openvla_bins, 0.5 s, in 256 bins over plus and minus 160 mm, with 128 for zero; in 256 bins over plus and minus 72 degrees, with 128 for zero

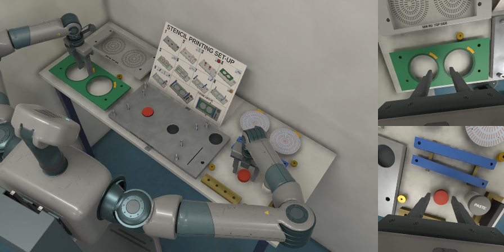R 219 189 1458, -1 57 82, 88 39 -26, 68. L -470 -258 1685, 0 56 83, 78 52 -35, 56. Base. Camera 1339, 0 -56 -83

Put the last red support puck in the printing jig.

128 127 126 128 128 128 82 128 129 129 128 128 128 112 128 128 128
